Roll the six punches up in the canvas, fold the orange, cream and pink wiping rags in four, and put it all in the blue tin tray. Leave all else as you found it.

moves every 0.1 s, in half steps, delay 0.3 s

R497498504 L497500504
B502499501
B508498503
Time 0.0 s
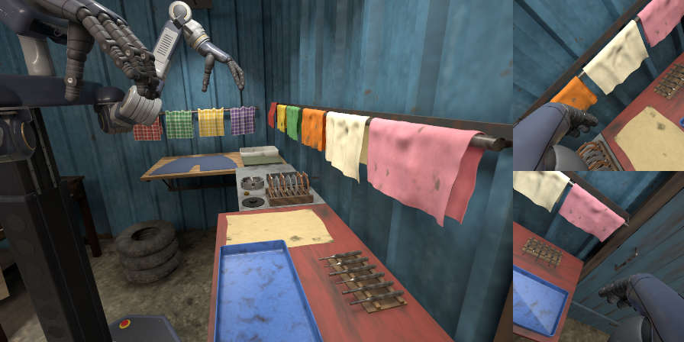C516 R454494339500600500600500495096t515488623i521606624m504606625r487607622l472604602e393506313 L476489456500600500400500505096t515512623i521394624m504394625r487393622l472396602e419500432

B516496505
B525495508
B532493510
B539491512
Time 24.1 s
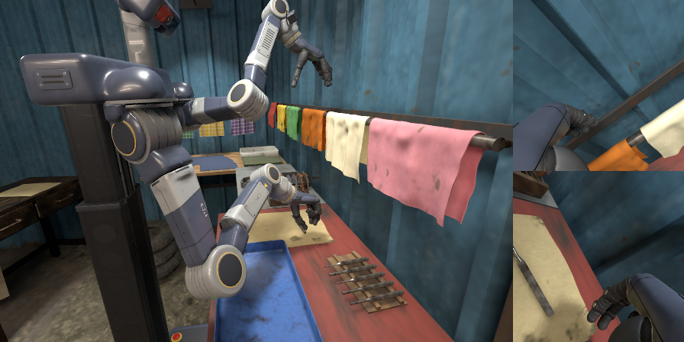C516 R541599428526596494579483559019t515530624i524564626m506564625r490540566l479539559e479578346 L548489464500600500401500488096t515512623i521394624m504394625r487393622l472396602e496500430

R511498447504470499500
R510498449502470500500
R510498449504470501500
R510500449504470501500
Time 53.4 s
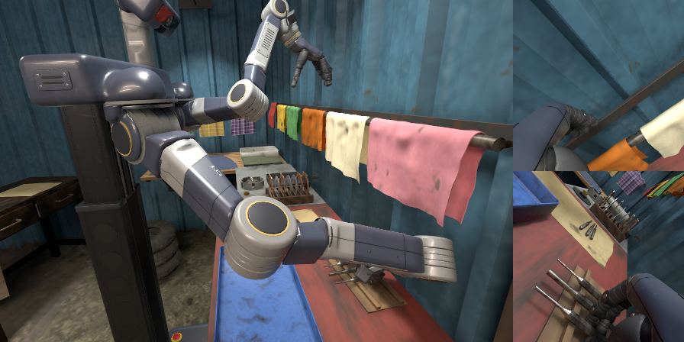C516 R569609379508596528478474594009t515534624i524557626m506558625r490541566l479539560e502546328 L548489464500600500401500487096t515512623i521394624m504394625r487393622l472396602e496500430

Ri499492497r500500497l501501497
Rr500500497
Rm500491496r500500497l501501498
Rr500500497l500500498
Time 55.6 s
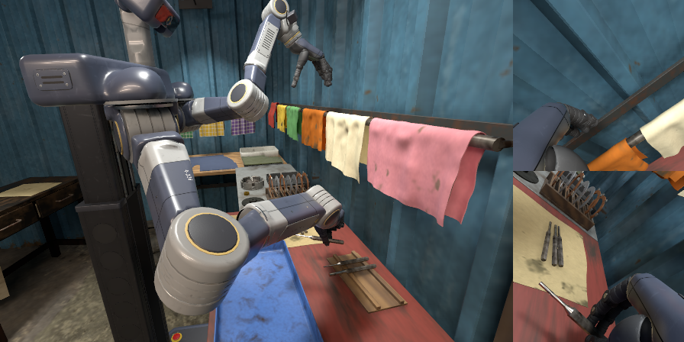C516 R548598405521596517528477593005t515537624i523557625m507557625r490543556l478542551e487540310 L548489464500600500401500487096t515512623i521394624m504394625r487393622l472396602e496500430

R490498539498532502500
R490500539498532502500
R490500539498532502500
R490500539498532500500
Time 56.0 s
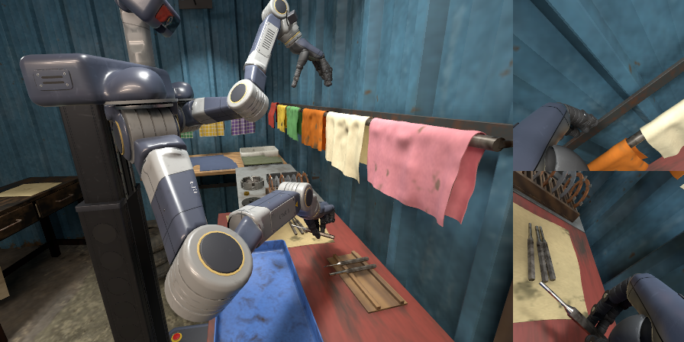C516 R545598415523597512549478585005t515537624i523557625m507557625r490543556l478542551e485553317 L548489463500600500401500487096t515512623i521394624m504394625r487393622l472396602e496500430

R490500539498530500500
R488500538500530502500
R488502538500530502500
R488502538498530502500
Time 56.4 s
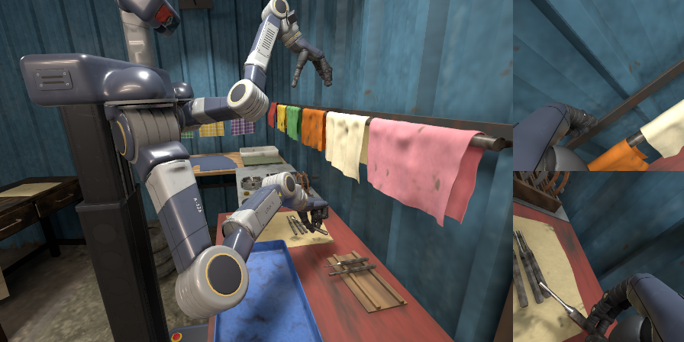C516 R543598423524597505568480571005t515537624i523557625m507556625r490543556l478542551e483568331 L548489464500600500401500487096t515512623i521394624m504394625r487393622l472396602e496500430

R490502539498530502500
R490502539497530504500
R488502540497530504500
R487502542497530504500
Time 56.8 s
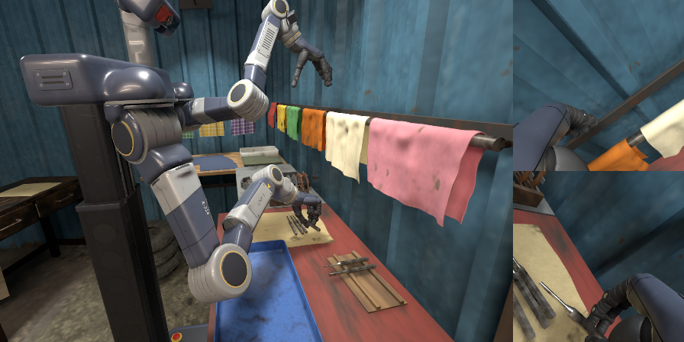C516 R541599431523597499582481554005t515537624i523557625m507556625r490543556l478542551e484575345 L548489464500600500401500487096t515512623i521394624m504394625r487393622l472396602e496500430

R487504546497530504500t500515495i500494498m499490495
R484510550496526507500e537480571
R483518552496520509500e531478570
R486520540498512508500
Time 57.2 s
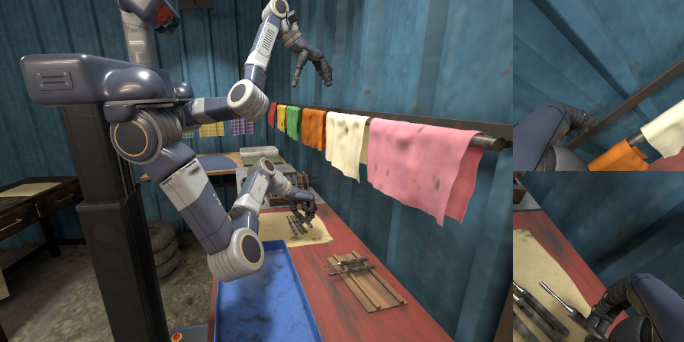C516 R539600441518598491594486531005t515537624i523557625m507556625r490543556l478542551e492574364 L548489464500600500401500487096t515512623i521394624m504394625r487393622l472396602e496500430

R490518520499506506500
R494512507
R498504502
R498500500502500500500
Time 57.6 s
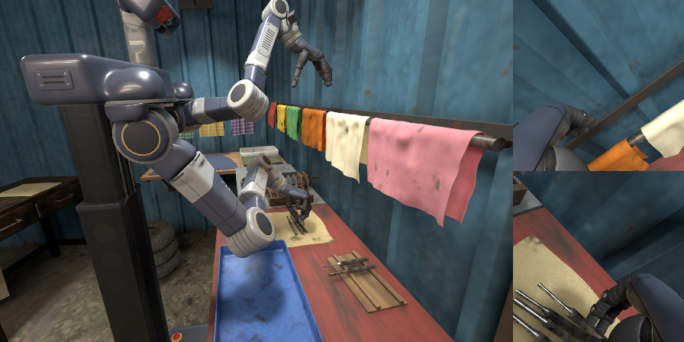C516 R536603449511599487598491518005t515537624i524557625m507557625r490543556l478542551e496571374 L548489464500600500401500487096t515512623i521394624m504394625r487393622l472396602e496500430

hold
hold
R498500500
R496504499498500502500
